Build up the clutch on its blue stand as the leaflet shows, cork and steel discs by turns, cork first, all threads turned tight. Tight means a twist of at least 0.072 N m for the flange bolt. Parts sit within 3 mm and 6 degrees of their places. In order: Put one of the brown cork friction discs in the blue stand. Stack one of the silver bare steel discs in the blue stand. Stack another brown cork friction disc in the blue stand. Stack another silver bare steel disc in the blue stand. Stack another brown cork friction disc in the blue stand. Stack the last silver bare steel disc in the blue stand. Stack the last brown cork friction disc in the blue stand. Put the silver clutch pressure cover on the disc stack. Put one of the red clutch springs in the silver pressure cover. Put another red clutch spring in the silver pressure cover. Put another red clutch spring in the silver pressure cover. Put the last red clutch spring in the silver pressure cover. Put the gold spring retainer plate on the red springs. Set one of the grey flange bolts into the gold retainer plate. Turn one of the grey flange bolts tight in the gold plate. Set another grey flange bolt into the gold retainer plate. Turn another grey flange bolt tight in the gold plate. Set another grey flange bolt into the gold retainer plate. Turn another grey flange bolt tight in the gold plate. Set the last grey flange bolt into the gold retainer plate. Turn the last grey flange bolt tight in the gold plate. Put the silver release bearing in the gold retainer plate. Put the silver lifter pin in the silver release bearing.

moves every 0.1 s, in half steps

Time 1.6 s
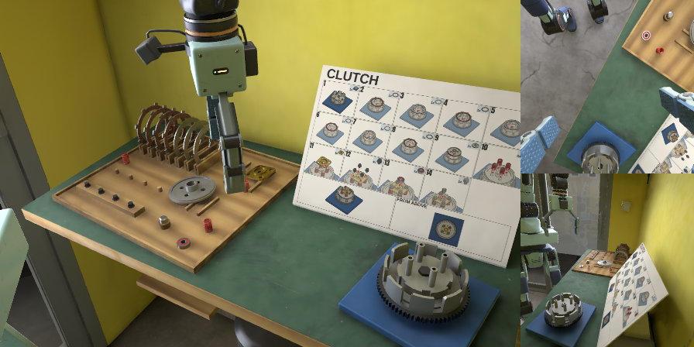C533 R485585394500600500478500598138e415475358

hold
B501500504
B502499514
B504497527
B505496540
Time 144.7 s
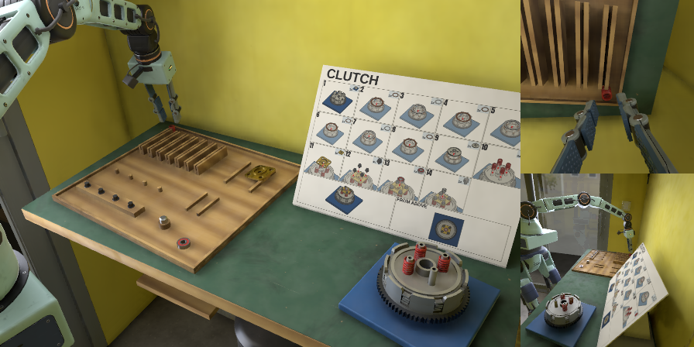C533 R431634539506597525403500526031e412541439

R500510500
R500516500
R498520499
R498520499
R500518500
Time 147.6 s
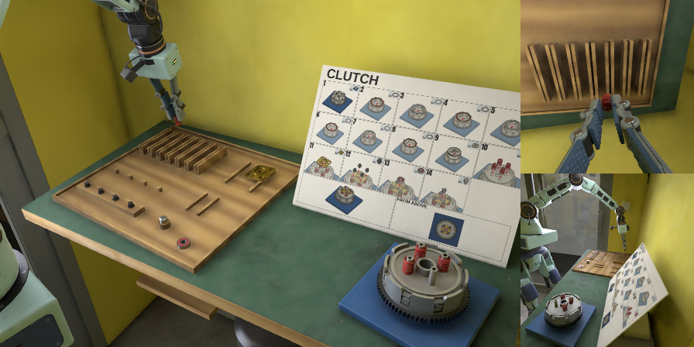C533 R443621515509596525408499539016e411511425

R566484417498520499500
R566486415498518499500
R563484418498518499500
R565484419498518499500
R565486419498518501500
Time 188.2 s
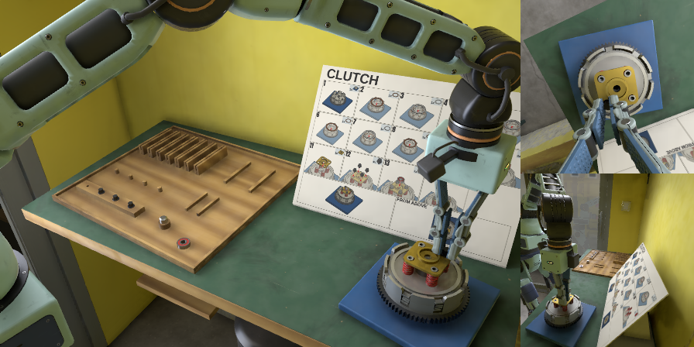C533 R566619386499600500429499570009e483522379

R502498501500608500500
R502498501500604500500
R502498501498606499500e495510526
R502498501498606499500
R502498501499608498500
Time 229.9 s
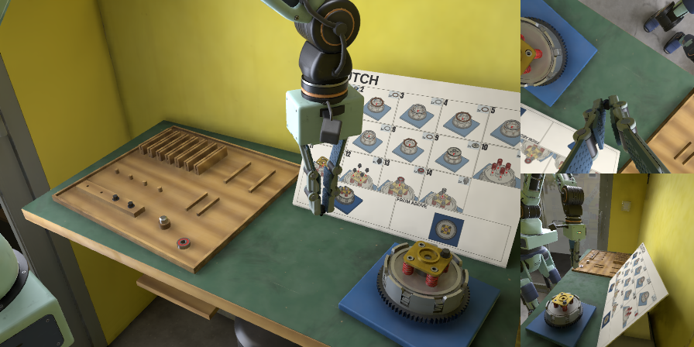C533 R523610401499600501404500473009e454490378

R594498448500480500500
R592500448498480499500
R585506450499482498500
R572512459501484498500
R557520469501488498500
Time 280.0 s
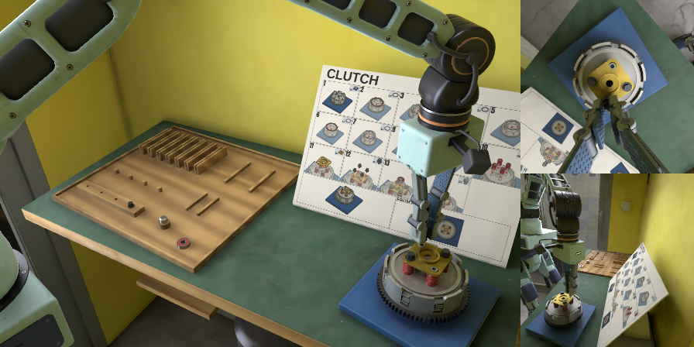C533 R558617392500600500411500454009e478513377

hold
R502502501
R502504501
R500508500
R500510500
R500510500
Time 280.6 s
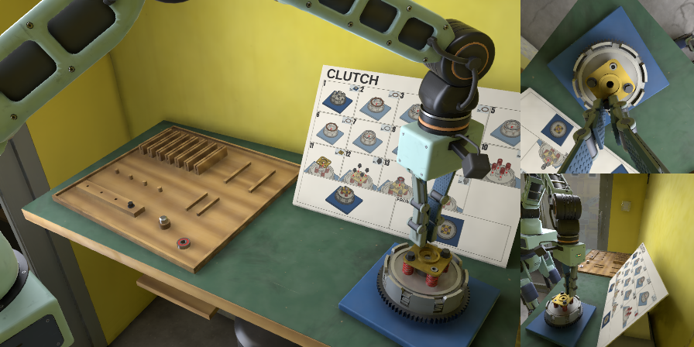C533 R558619392500600500411500454009e479514377

R500508500
R500500500
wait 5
R500500500500546500500
R502500501500592500500
R502500501498606499500
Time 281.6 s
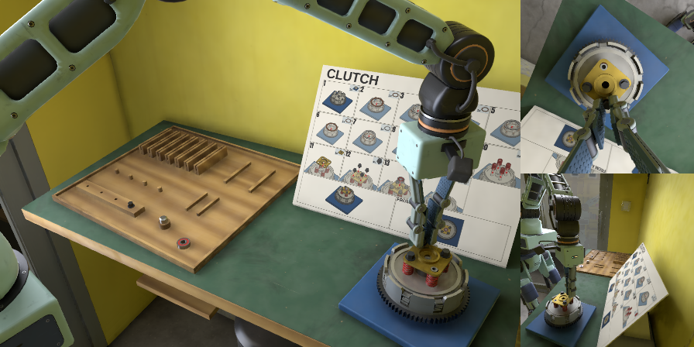C533 R558619392500600501401500487009e479515379

R502500501498606499500
R502500501500608500500
R502500501500608500500
R502500501498608499500e494512529
R500500500498608499500
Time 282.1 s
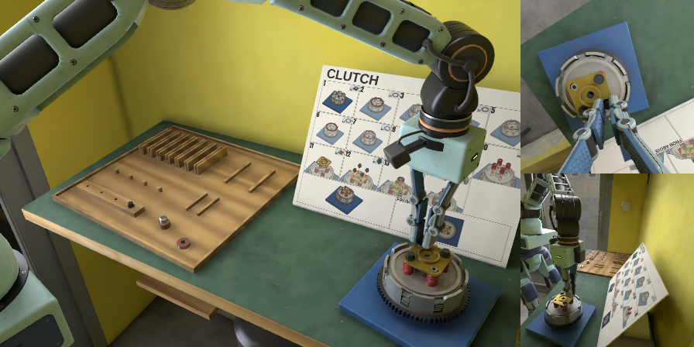C533 R558619392499600500436500577009e477517386

R500500500501610498500
R500500500501608498500
R502500501500608500500
R502500501500608500500e496518528
R500500500498608499500
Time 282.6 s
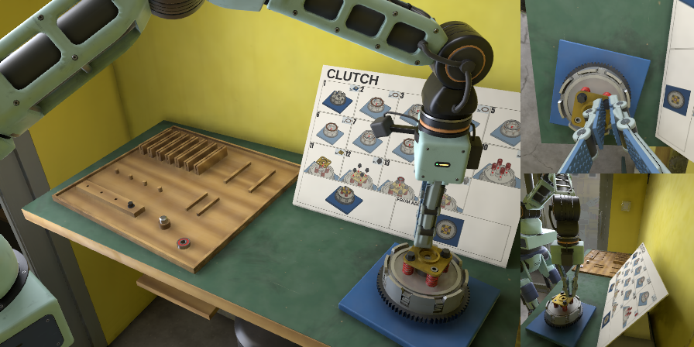C533 R559619392500600501534500594009e476520392

R500500500498608499500
R500500500498608499500
R500500500501610498500
R500500500501610498500
R500500500498608499500
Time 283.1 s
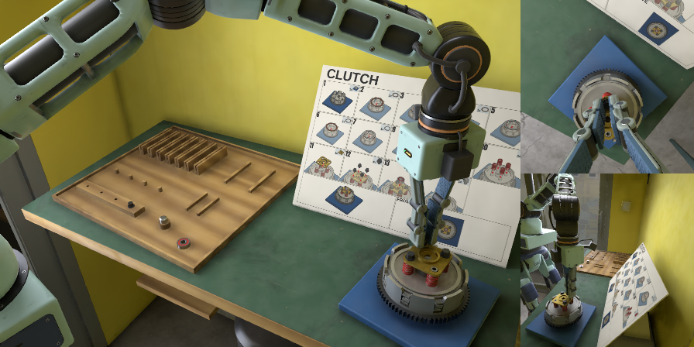C533 R558619392500600501598500519009e475524397

R500500500498606499500e496522522
R500500500501608498500
R500500500501608498500
R500500500498602499500
R500500500498564499500
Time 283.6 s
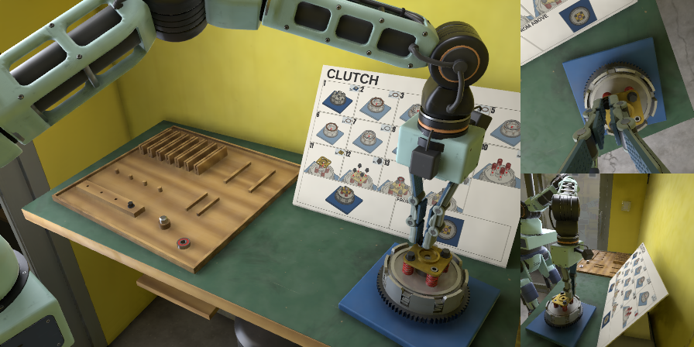C533 R558619392500600500568500427009e474529402

R500500500500520500500
hold
R500500500500500500500
R500500500500500500510
R500500500500500500509
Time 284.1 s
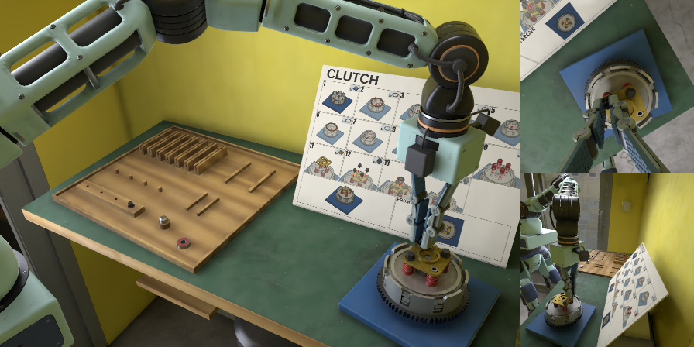C533 R558619392500600500561500421010e474529402

hold
hold
R500500500500494500500
R500500500500456500500e500498500
R500500500500416500500
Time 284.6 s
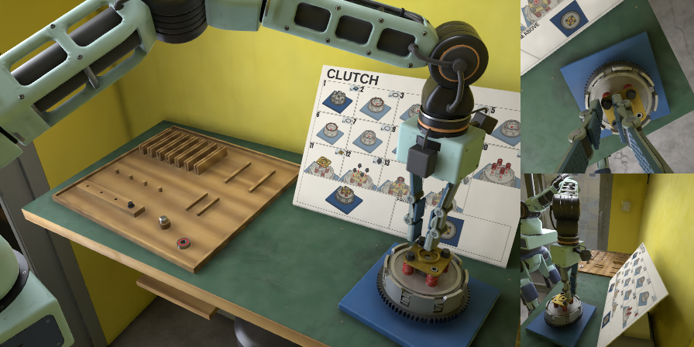C533 R558619392500600500566500425018e474529402

R500500500500398500500
R501500498500394500500
R501500498499392502500
R500500500499394502500e504488485
R500500500500396500500
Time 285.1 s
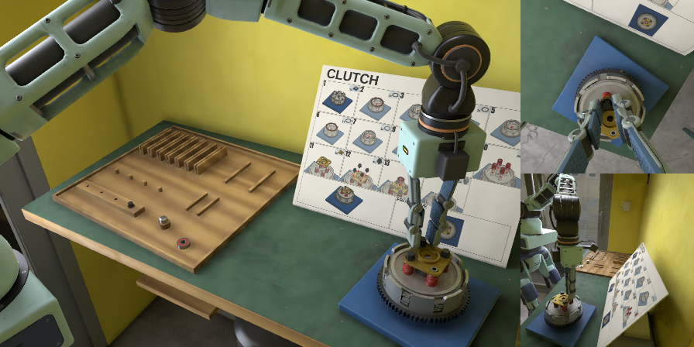C533 R559619392500600500597500523018e475525398

R500500500500396500500
R500500500500392500500
R500500500499394502500
R500500500499394502500e506490481
R500500500502394501500
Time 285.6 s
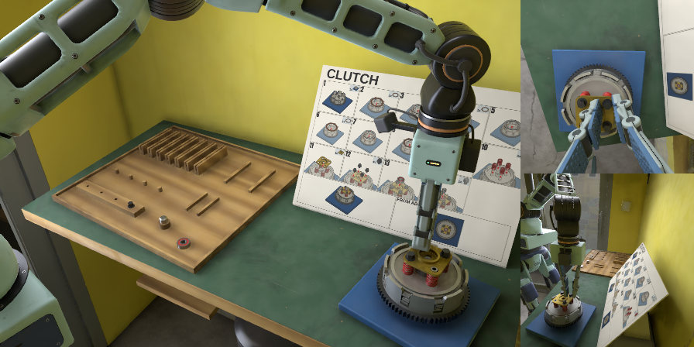C533 R558619392500600499534501594018e476520392

R500500500502394501500
R501500498500394500500
R500500500500394500500e507494483
R499500502499394502500
R502500501500396500500
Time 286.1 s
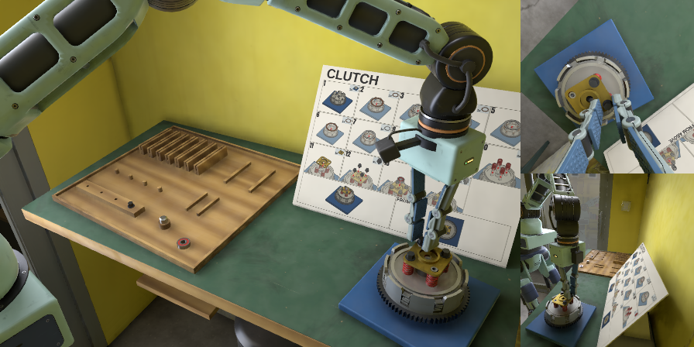C533 R558619392500600500446500584018e477517386

R501500498500394500500
R499500498500396500500
R499500502500394500500
R499500502500394500500
R500500500500396500500
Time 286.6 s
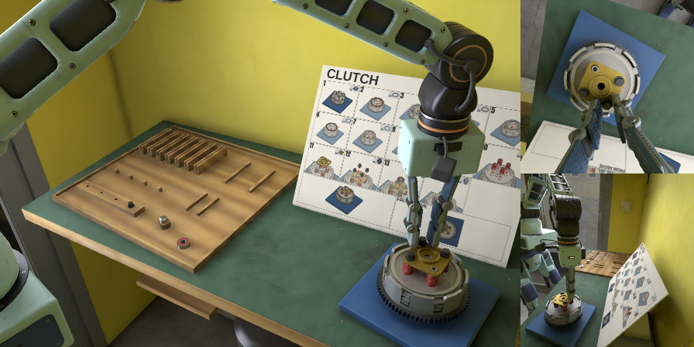C533 R558619392500600500401500490018e478515379

R501500498500394500500
R502500499500396500500e506498481
R500500500499394502500
R499502502499402502500
R500500500500438500500
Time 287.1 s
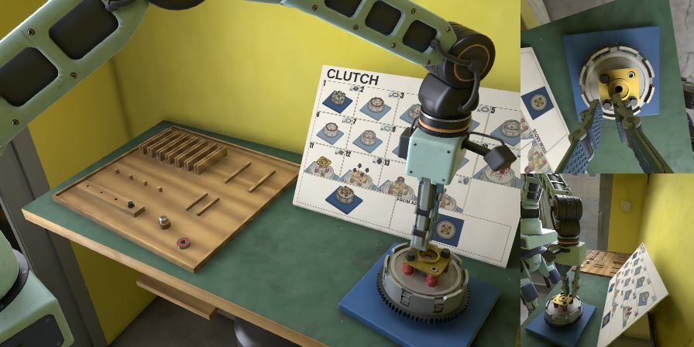C533 R558619392499600500454499411018e480514373

hold
hold
hold
R500500500500500500489
hold
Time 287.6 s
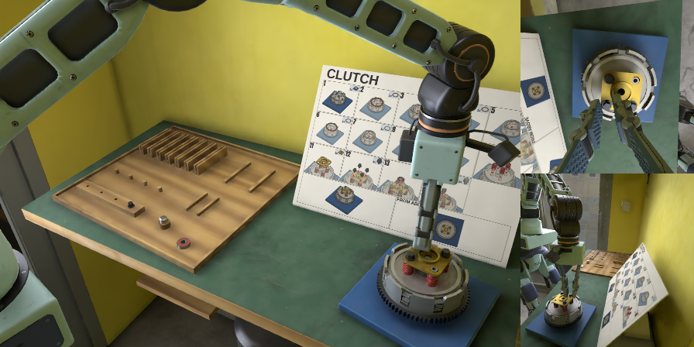C533 R558619392500600500462500407015e480514372

hold
hold
hold
R500500500500500500497
R500500500500526500497
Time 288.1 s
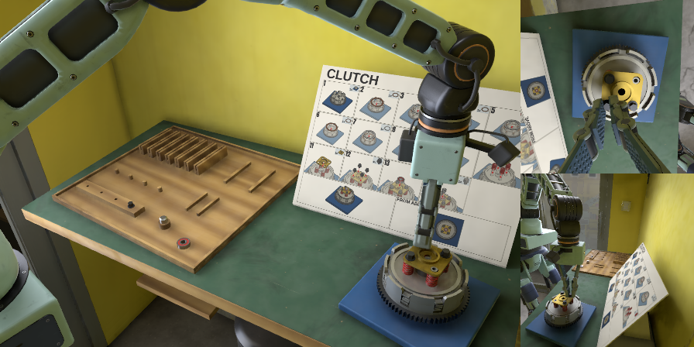C533 R559619392500600500460500408009e480514372

R500500500500568500497
R500500500500596500500
R500500500500608500500
R500500500500608500500
R500500500501608498500e491504531
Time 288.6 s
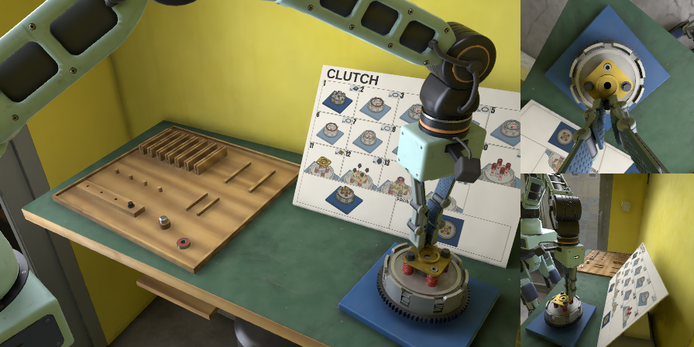C533 R558619392499600500405499467009e479515377

R500500500499606498500
R500500500498604499500
R500500500500606500500
R500500500500608500500
R500500500500606500500
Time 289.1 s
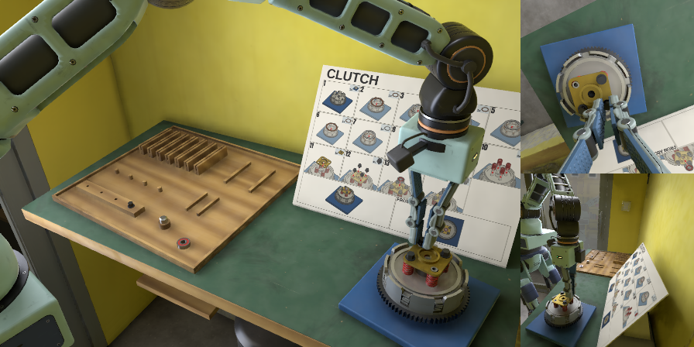C533 R558619392500600500429500570009e477517384

R500500500500606500500
R502500501500608500500
R502500501498608499500e494514529
R502500501498606499500
R501498498500608500500
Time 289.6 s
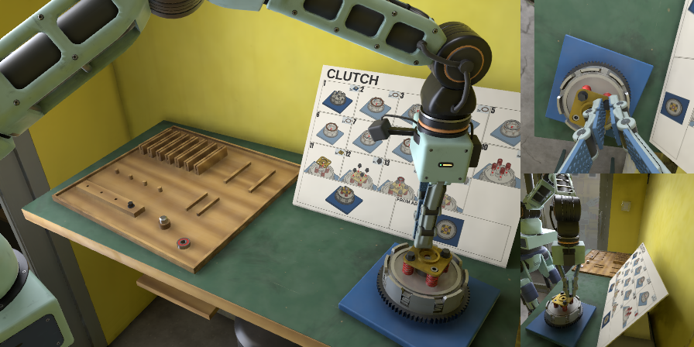C533 R558619392499600500523500597009e476520391

R501498498501606498500
R501498498498606499500e493516525
R501498498498606499500
R501498498498606499500
R501498498501606498500
